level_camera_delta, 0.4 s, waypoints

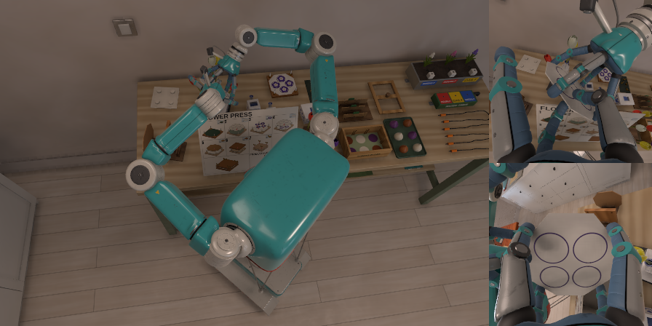R -61 1006 814, -48 67 -56, 46 74 49, 126, tips 0 -72 123, 72 0 123, 0 73 123, -72 0 123. L -70 963 770, 0 65 76, 48 -66 58, 13, tips 0 13 123, 92 0 112, 0 -13 123, -92 0 112. Base. Camera 1390, 4 89 45, 100 -4 0

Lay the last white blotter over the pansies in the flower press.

R503502502500501500490t500504502i489500504m500491503r510500503 L475489463497506507502t500500500i503500497m500499500r496500497 B500500500
